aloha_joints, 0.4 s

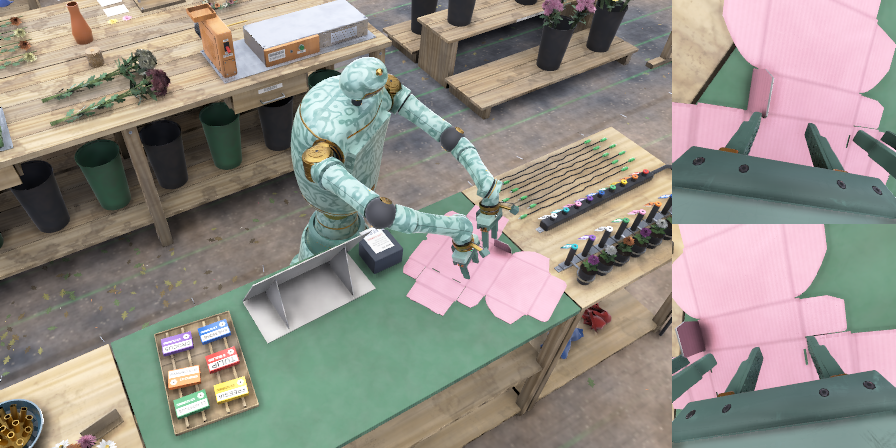R joints 107 27 -122 80 -102 55 -137, 625 -161 78, 30 13 -94, -4 -99 -15, 62. L joints 77 2 -66 57 82 -91 70, 638 -7 75, 26 -19 -95, -12 -98 16, 62. Torso joints 292. Base. Camera 858 -1458 1632, -35 59 -73, 87 50 -1
[1.339, 0.044, -1.157, 0.987, 1.428, -1.597, 1.214, 0.56, 1.868, 0.477, -2.124, 1.395, -1.780, 0.953, -2.397, 0.56, 0.292, 0.000, 0.000, 0.000]

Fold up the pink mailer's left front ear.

[1.276, 0.281, -1.195, 1.447, 1.634, -1.879, 1.543, 0.65, 1.984, 0.633, -2.227, 1.732, -1.831, 1.028, -2.271, 0.65, 0.290, 0.000, 0.000, 0.000]
